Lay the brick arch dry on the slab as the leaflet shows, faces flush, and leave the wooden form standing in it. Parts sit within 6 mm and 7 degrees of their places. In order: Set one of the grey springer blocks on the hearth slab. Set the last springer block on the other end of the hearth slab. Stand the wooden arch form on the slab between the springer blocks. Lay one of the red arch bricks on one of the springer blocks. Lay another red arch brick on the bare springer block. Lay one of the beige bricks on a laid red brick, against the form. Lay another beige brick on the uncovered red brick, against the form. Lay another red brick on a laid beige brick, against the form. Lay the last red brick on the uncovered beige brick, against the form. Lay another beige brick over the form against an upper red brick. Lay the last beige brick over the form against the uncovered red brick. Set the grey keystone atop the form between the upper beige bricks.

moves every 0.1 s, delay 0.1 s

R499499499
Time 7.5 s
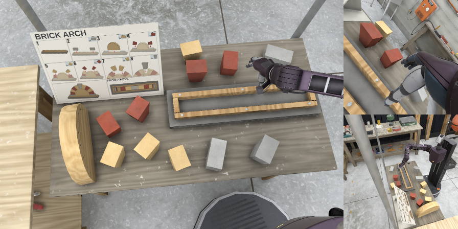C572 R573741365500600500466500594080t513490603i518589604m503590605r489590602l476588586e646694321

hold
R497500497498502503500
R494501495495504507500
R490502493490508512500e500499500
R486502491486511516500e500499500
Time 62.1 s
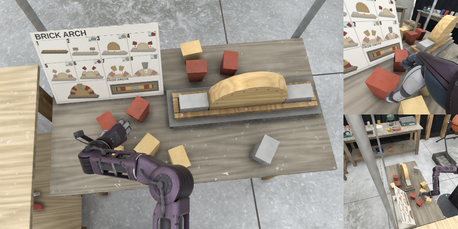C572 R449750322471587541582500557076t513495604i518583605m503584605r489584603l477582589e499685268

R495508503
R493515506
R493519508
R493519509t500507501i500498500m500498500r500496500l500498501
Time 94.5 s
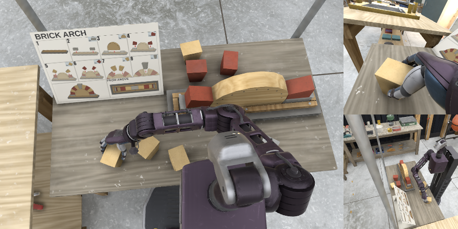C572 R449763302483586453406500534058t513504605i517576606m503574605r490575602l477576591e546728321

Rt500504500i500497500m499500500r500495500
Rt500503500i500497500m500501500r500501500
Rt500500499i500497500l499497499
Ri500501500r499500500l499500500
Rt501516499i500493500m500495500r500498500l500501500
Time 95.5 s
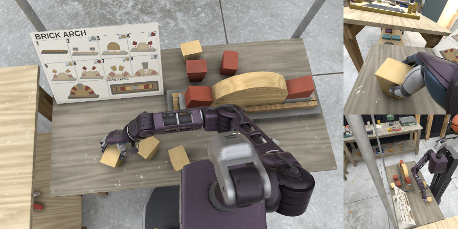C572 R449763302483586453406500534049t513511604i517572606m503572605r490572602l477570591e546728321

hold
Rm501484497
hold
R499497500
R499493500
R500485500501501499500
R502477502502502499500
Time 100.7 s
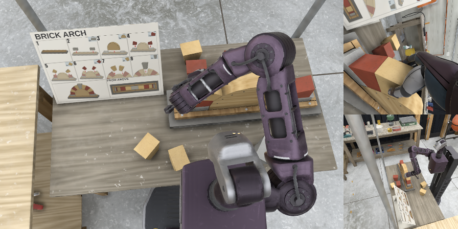C572 R526731350553585504488502599056t514506605i518575606m503575606r490575603l477570591e553644332

Rt499493500i500506500m500506500r500504500
Rt499500500i500497499m500498499r500498499l500502499
Rt499503501i499494500m500495500
hold
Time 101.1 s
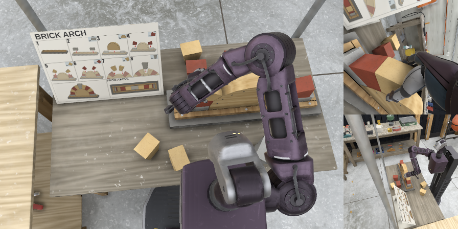C572 R526731350553585504488502599071t513497604i518581606m503581605r490580602l478578591e553644332

hold
Rt500501500
R497495499t500496500i500504500m500504500r500504500l499505498
R492488498
R487481499e496487492
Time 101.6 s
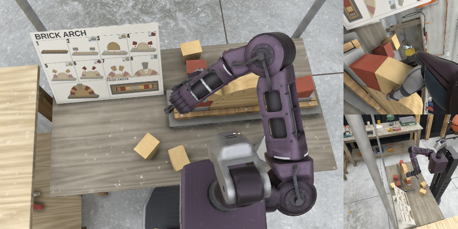C572 R525730350553585504488502599069t512498605i517580606m503580606r490580602l477579590e553643331

R483476501500499501500e497485491
R482477509499498504500e507490496
R483482520498496509500e522502506
R486490533497494513500e531511512
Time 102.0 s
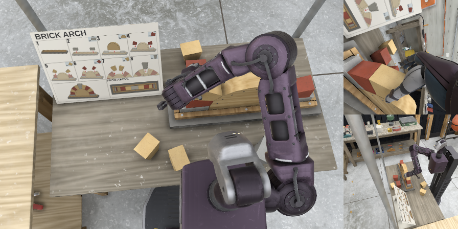C572 R519722351551586505487502599076t512495605i517583605m503583606r490583602l477583588e552639329

R488497543496493516500e532514512
R490507548496493517500e528518512
R494517549496494517500e530532516
R500526548497495516500e530543518
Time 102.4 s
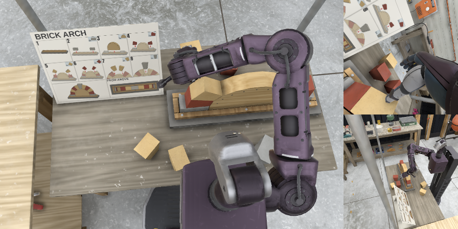C572 R514720364536593504479504598076t512495605i517583605m503583606r490583602l477583588e564644333

R504531547498497515500e527548516
R507533547499499513500e522551513
R508533546499501512500
R509532544500502511500
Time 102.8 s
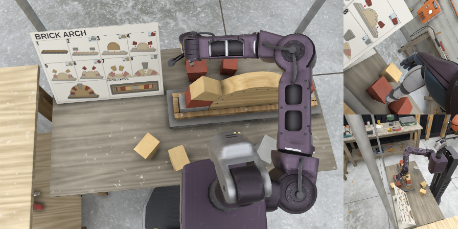C572 R514730383516599500473504596076t512495605i517583605m503583606r490583602l477583588e574662339

R508531540501503510500
R507530532502503507500
R504527520
R501519510501501501500
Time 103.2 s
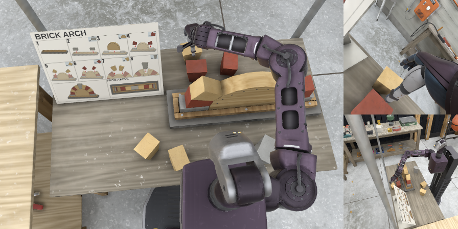C572 R517743400502600499476501597076t512495605i517583605m503583606r490583602l477583588e575677341

R499509502
hold
hold
hold
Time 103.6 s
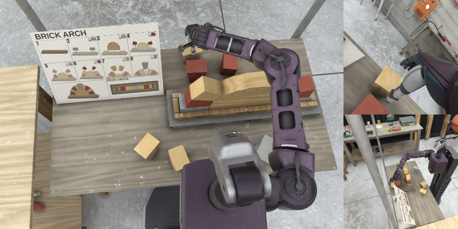C572 R518749404500600500477500597076t512495605i517583605m503583606r490583602l477583588e573681341

hold
hold
hold
R498499499
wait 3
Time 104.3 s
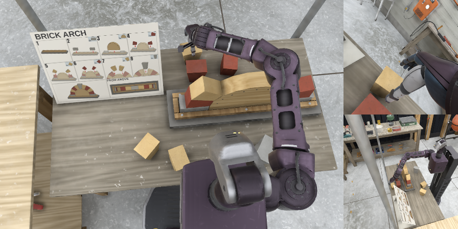C572 R518749404500600500477500597076t512495605i517583605m503583606r490583602l477583588e573681341

R500507499t500504500i500496500m500496500r500496500l500497501
R500515500
R499521500l500498501
R499523500t500503500i500499500
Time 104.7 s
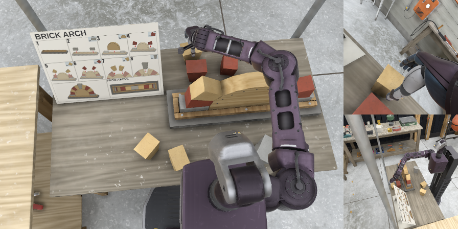C572 R518752404500600500477500597069t513498605i517580606m503580606r490581602l477581589e573683341

R499522499t501515501i500492501m500496500e493511499
R500519499t500504500i500498500m500499499e494510499
R499515499t500512500i500493500m500496499
R499512499t500492499i500505499m500502500
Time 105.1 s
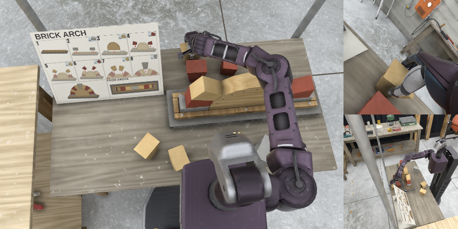C572 R518761404500600500477500597057t513506605i517575606m504577605r490580602l477581590e570688341

R499507499t500492499
Rt500490499
Rt500496499
Rt500504500i500495500m500495500r500494500l500496502
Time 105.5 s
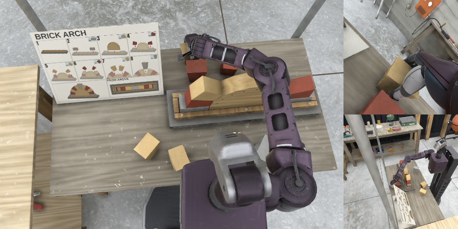C572 R518764405500600500477500597067t513499605i517579605m503579605r490580602l477581590e569691341

hold
Rt500506500i500494500m500495500r500494500l500496502
Rt500505500i500495500m500495500r500494500l500501500
Rt500504500i500495500m500495500r500495500
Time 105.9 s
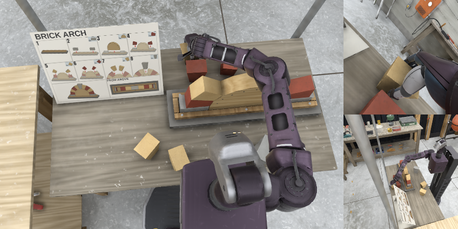C572 R518764405500600500477500597056t513504605i517573605m504574605r490573602l477578591e569691341

Rt500505500i500495500m500495500r500495500
Rt500501500i501500500m499500500r500500501
Rt501516499i500492500m500496499r500498500
Rt502533493i500483498m500491498r500496500l500499500
Rt504544486i499475496m501487497r500494499
Rr500493499l500494502
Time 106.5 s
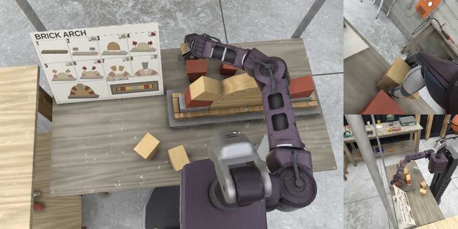C572 R518764404500600500477500597049t513509604i518570605m503571605r490571602l477578590e569691341

Rt504544485i499474495m500485497l500493502
hold
Ri500473494m500484497r500493499l500498501
Rt503544484m501485497r501493499
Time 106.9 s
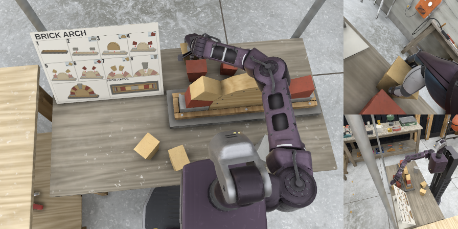C572 R518764404500600500477500597048t514509605i517570605m503570605r489570602l477573592e569691341

hold
R499497499t502544484l501499500
R499492499
R500484499
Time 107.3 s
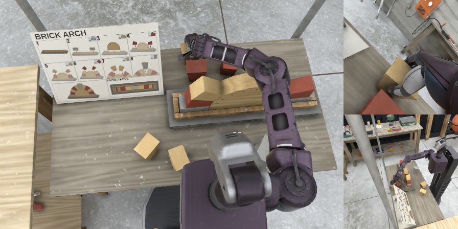C572 R518764404500600500477500597048t515509605i517570605m503570605r490569602l477574592e569691341

R503475500501501502500
R510470500500502505500
R521465502500503509500t498545484r500494500l501502500
R532462504500503512500
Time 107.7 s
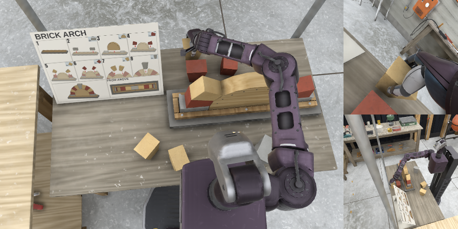C572 R519756405497600500478499598048t516509605i517570605m503569605r490569602l477573592e574686341

R539459505500503514500e548479491
R544460503499503515500
R548461498499503515500t501544484l500498501
R550465493499503515500
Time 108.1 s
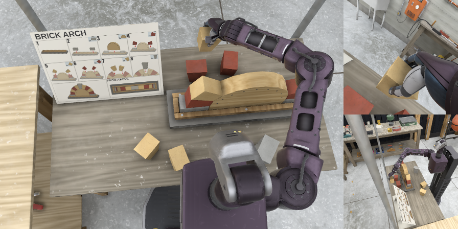C572 R534742407479598500483496598048t513509605i517570605m503570605r489570602l477575591e592679337

R552468489499503516500e553494471
R552472485499502516500e550496467
R552473482499502516500i500475495l500499500
R552475480498501516500
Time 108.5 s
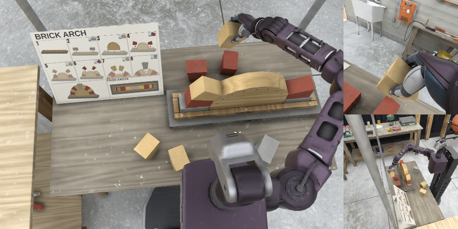C572 R556729402457590500488494599048t513508605i517570605m503570605r489570602l477575592e613676326

R553477478498501516500
R553479476498500515500
R553481475498500515500
R552483473498500516500
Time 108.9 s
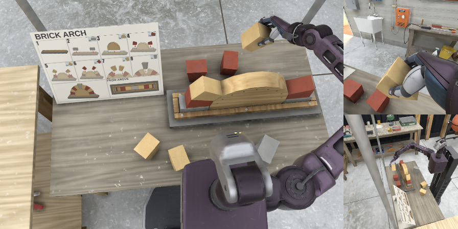C572 R577720393439579499491494599048t513508605i517569605m503569605r489569602l477575592e629680311

R551485472497500516500
R550488469497499516500
R548493466496499515500e514503467
R543501462496499515500e512502468
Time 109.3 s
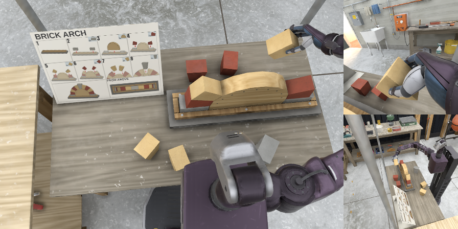C572 R594715384425566497492496600048t512508605i517569605m503569605r489569602l477575592e638685296

R537509458496499514500e511501469
R528516457497499511500
R521518462
R513518469
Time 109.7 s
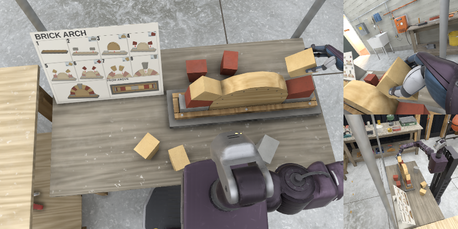C572 R610719366414550493491498600049t512508605i517569605m503569605r489569602l477575592e642685283

R507516478
R503511487
R501505494
hold
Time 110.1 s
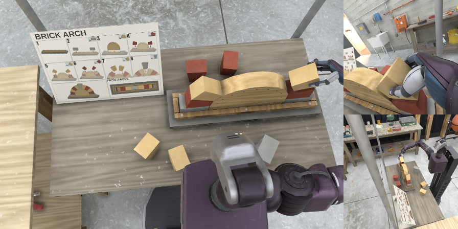C572 R613725358414550493491499600049t512508605i517569605m503569605r489569602l477575592e643685276

hold
Rm501487497l499500500
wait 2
R497502500500499501500
R495507500
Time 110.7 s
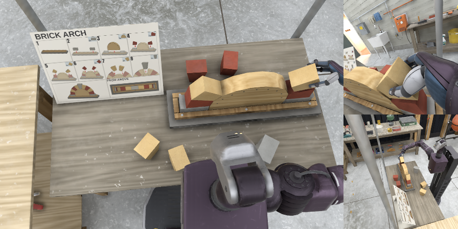C572 R613725358414550493491499600049t512508605i517569605m503569605r489569602l476575592e644685276

R494510500500499501500
R495510500
R496508499t504545484r501493499
R497506499
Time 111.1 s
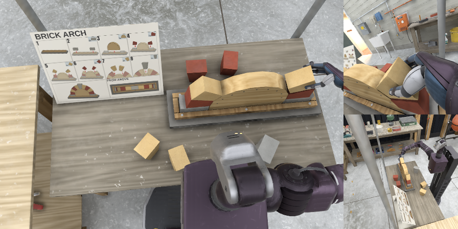C572 R612730358413549491490499599049t512508605i517569605m503569605r489569602l476576592e643688277

R498502499
hold
hold
R498500499t501525496i500487499m500493499r500497500
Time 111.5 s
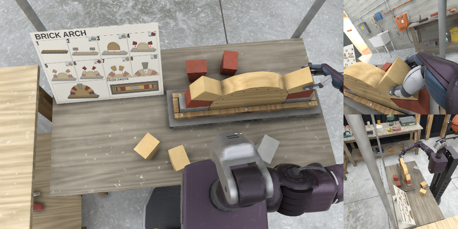C572 R611731358413549492490499599048t512508605i517569605m503569605r490569602l477576592e643689277

Rt500499500i500499500m500499500r500499500
R499499499500499500500t500498500i500502500m500502500r500502500l500502499
Rt500496500i500504500m500504500r500504500l500504498
Rt500490499i500511500m500511500r500511500l500509496
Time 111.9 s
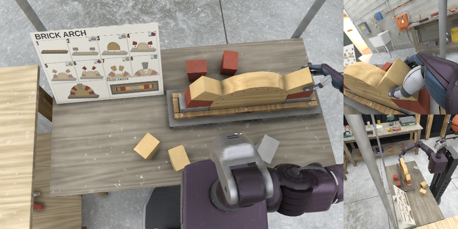C572 R611731358413549491489498599053t512504605i517571606m503571606r490570602l477575592e643689278

Rt501490499i500512500m500511500l500510496
Rt500495500i500505500m500505500r500505500
R499500500t500501500l499503498
R504497501t500499501i500502500m500503500r500504500l499501499
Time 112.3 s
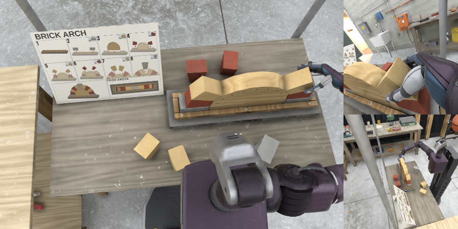C572 R611731358413549491489499599072t512496604i517581606m503580606r490580602l477585588e643689278

R512492501l500499501
R519486503501500499500l500498501
R521483505502498498500
R514480509504495496500l500500501
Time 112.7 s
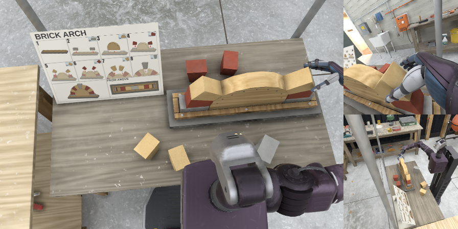C572 R617728359414550491489498599076t512494605i517584606m503583606r489584602l477583588e643689278

R503476515507491493500
R492472520510488490500
R486471523510487489500
R481473525511486488500
